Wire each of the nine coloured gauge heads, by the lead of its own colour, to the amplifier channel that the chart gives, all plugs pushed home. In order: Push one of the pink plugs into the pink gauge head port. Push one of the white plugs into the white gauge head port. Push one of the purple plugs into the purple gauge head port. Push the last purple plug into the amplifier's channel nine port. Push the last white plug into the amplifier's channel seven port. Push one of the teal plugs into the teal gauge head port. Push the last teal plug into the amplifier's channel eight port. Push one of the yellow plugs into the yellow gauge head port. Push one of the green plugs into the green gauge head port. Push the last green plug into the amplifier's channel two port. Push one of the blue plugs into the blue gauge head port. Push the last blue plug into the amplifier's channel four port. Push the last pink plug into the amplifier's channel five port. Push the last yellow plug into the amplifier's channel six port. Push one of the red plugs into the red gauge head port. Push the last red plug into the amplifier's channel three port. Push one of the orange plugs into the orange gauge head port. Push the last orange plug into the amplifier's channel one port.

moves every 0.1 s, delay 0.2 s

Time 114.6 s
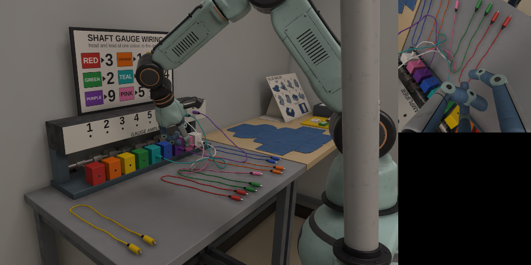C516 R488571476531588537455548425026t500528602i515508646m485508647e539469434

R481512456502531501500
R481512457501530500500
R481513457500530500500
R481514456499530500500
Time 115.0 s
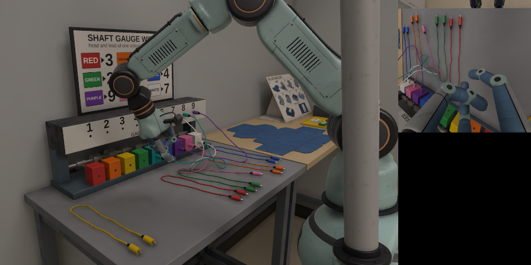C516 R480577454543587523422549460026t500528602i515508646m485508647e529476431

R481515456499530500500
R480516455499530500500
R480517456499530500500
R479518456499529500500
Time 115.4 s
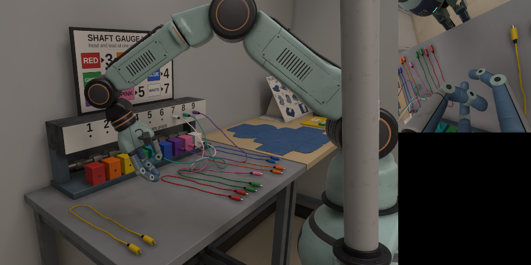C516 R473582437549587505413549493026t500528602i515508646m485508647e519485428

R479520454499529500500
R480522456499527500500
R483522461499524500500
R486521469499520501500
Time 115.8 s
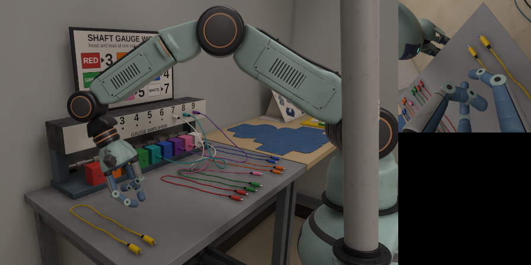C516 R464591414546587481421550535026t500528602i515508646m485508647e512494425

R491520478499512501500
R495519486
R497511493499501501500
hold
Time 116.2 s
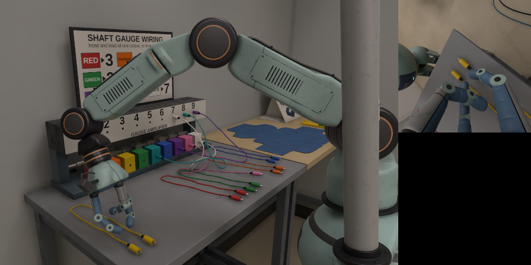C516 R459599402541587471431550552026t500528602i515508646m485508647e508500422

hold
hold
R503504499500501500500
R507508497500503500500
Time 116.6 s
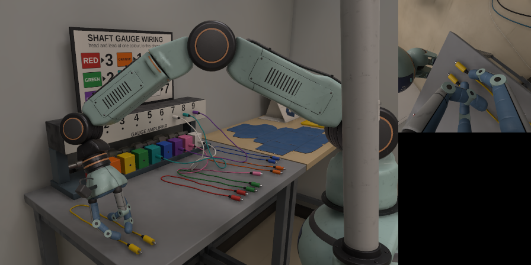C516 R458601401540587470431550552026t500528602i515508646m485508647e507501421

R508510495
R507510495
R504509497
R502508499
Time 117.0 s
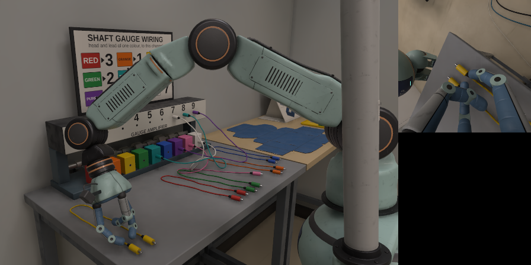C516 R461605399539587469432550554026t500528602i515508646m485508647e508500421

R500508500
R500507500
R500505500i500501501m499502500
Ri500504502m498505501
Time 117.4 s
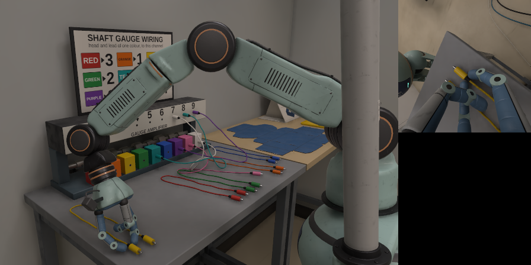C516 R461608399539587469432550554025t500528602i515507646m486506646e507502421

Ri500507503m497509502
Ri501510503m497512503
Ri490501500m510502500
Ri484494491m516495492
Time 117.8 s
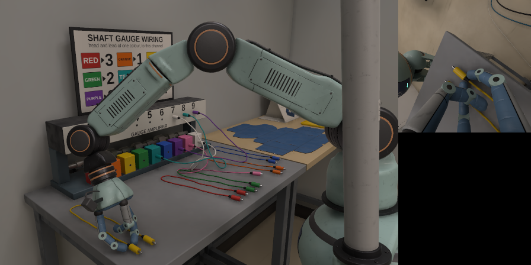C516 R461608399539587469432550554024t500528602i513506646m485506645e507502421

Ri486494491m514495492
Ri491498494m508499495
Ri491501496m507502497
Rt500500499i491501496
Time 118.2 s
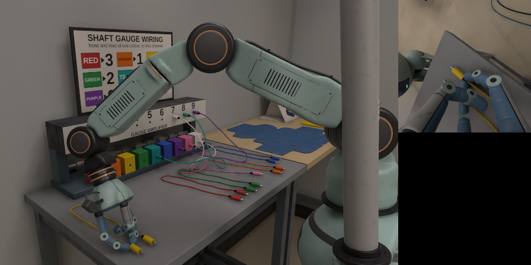C516 R461609399539587469432550554015t500528602i508502643m491503643e507502421

Ri490499495
Rm507501497
hold
Ri489498494
hold
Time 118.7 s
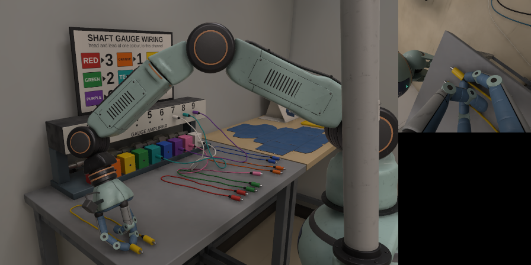C516 R462609399539587469432550554016t500528601i508503643m490504643e507502421

hold
Rt500500501i490496495m511495496
Rt500500498i486493490m515493490
Rt500499498
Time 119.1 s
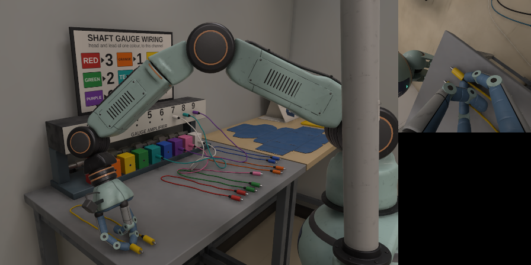C516 R462609399539587469432550554016t500528601i508503643m490504643e507502421

Ri485497491m514497491
Ri486499492m513500493
hold
Rt500501501
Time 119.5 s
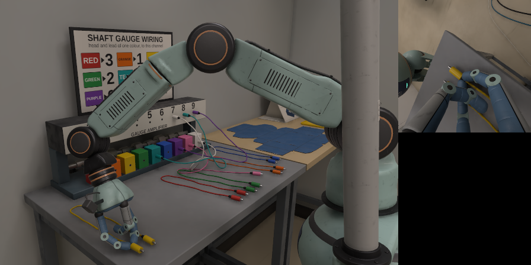C516 R462609399539587469432550554014t500528600i508499642m491500642e507502421

hold
hold
R499490501
R497479503500499500500
R495467506500495500500
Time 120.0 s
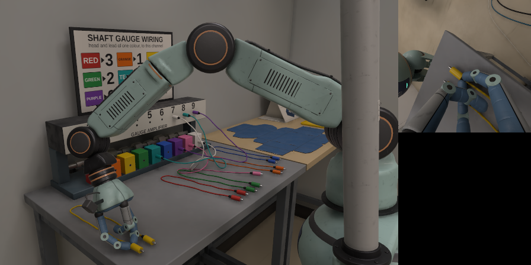C516 R462609399539587469432550554014t500528601i508499642m491500642e507502421

R494458509500490500500
R492449512500483500500
R494446516500476499500
R502448519500471499500
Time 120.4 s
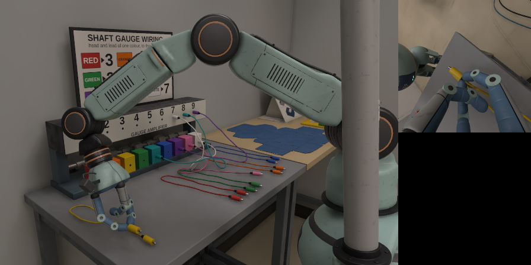C516 R460598401540587471429550550014t500528601i508499642m491500642e509497421

R511452521500469499500
R513456524500467499500
R510461526500466499500
R505465528500465499500
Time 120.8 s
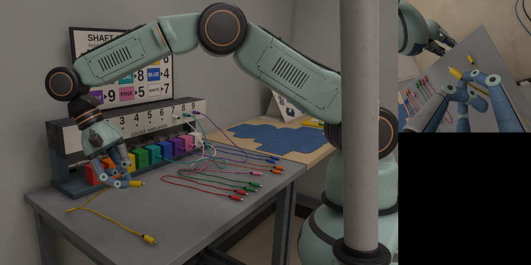C516 R460573410548587490415549517014t500528600i508499642m491500642e513492419

R501468529501465499500
R496472531501464500500
R493477532500465500500
R492482534499464498500
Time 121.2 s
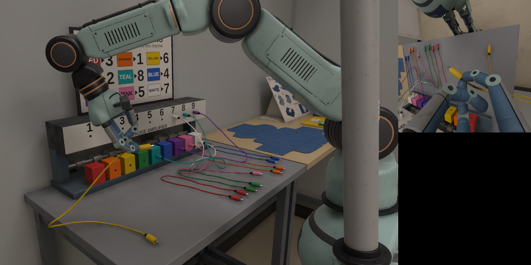C516 R463557423547587515418549473014t500528601i508499642m491500642e518484418

R495490534498464497500
R502501534497464496500
R509508533497464494500
R511515531497465492500
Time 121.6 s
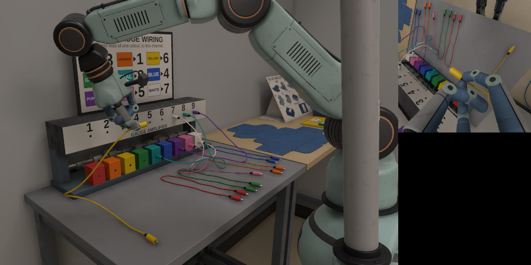C516 R460549437535587535444549434014t500528600i508499642m491500642e523479419

R510521530497465490500
R509527529498466489500
R507530527500467489500
R505533525501467489500
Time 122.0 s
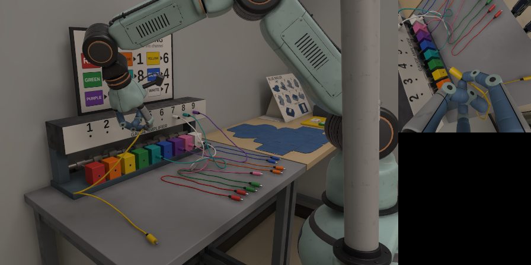C516 R463555452523585546491549413014t500528601i508499642m491500642e530473423

R503536525502467489500
R499539525503468490500
R496542525504469492500
R491544526505469494500
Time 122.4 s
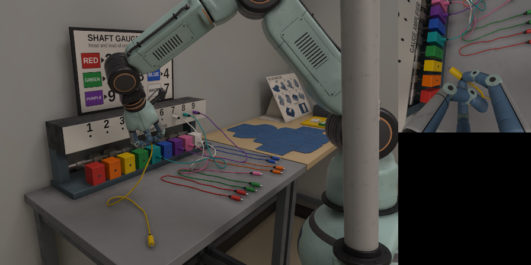C516 R465568462514582555536547420014t500528601i508499641m491500642e531473426

R487545527505471495500
R483540525503479497500
R479533523501489499500
R479522520501495500500
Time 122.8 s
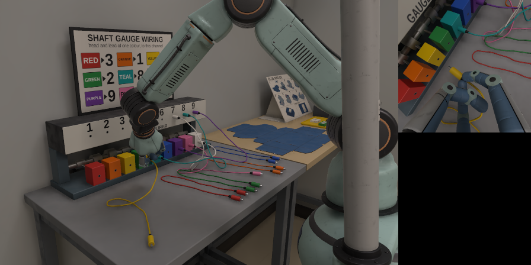C516 R461588475494577563576544453014t500528601i508499641m491500642e526478430

R483513515
R491505509
R497502503
hold
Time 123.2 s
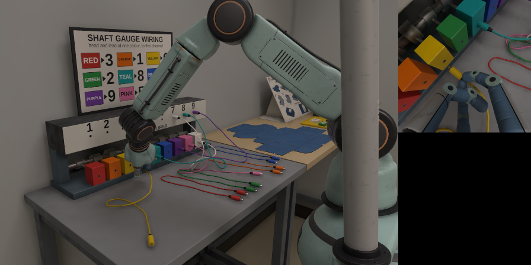C516 R453598483489577563582543462014t500528601i508499641m491500642e519487435

hold
R498500501500504501500
R496500503501506502500
R495500503501504501500
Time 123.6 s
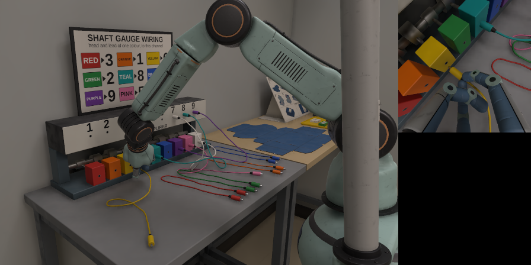C516 R452599484488576563582544462014t500528600i508499641m491500642e518488435

R496500503
R497500503
R497499503
hold
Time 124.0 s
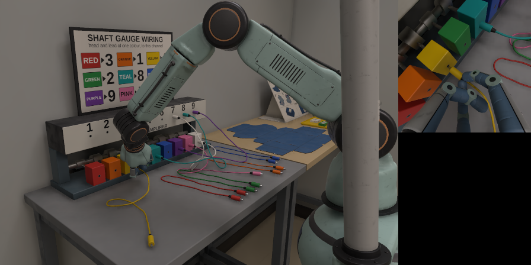C516 R450599486491576565579545458014t500528601i508499641m491500642e517490435

R498500501
hold
hold
R497499502
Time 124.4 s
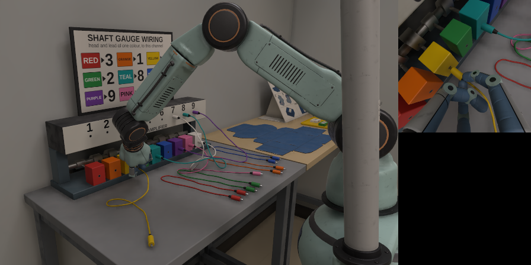C516 R449599486491576565579545458014t500528601i507500642m491501642e516491436

R495499503
R493499505
R492499506
R493500506
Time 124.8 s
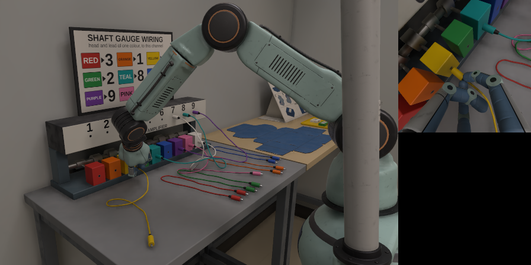C516 R448598487491576565579545458015t500528600i508501642m491503642e516491436

R493500507
Rt500499499
hold
R500502501i486492491
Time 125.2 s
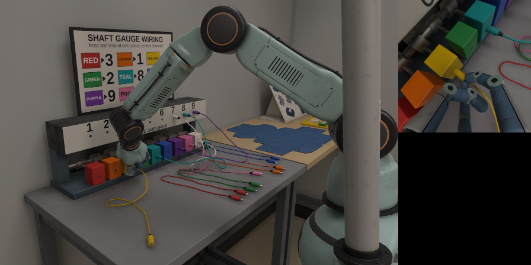C516 R446598488491576565579545458016t500528601i508505643m491506643e515492436

R504503498
Ri486494491
Rt500501501i486497492m512497493
hold
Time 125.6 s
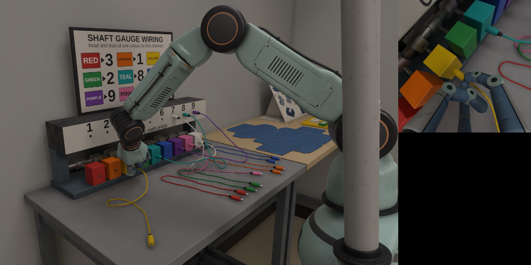C516 R447598488491576565579545458014t500527600i508502642m491504642e516492436

hold
Rt500500502i507504499m493504499
hold
Rt500499499i507504499m493504499
Rt500499497i509506502m492505502
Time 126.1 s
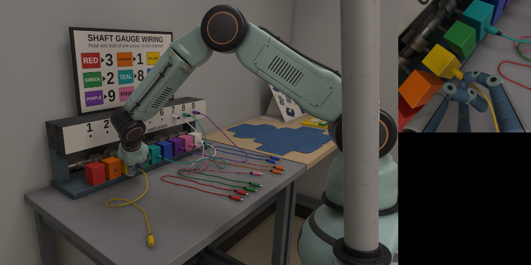C516 R447599488491576565579545458015t500528601i508501642m491503642e516492436

Rt500500498i504504504m498503504
Ri498502503m503500503
Ri496500502m505499502
Rt500500501i498500502m502500502
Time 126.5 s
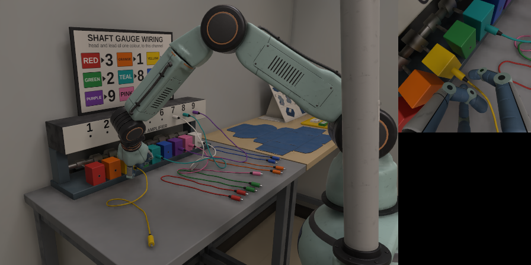C516 R447599488491576565579545458029t500527600i518508642m481509643e516492436

Ri500500502
Rt500500502
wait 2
R506493495
R512485490500501500500
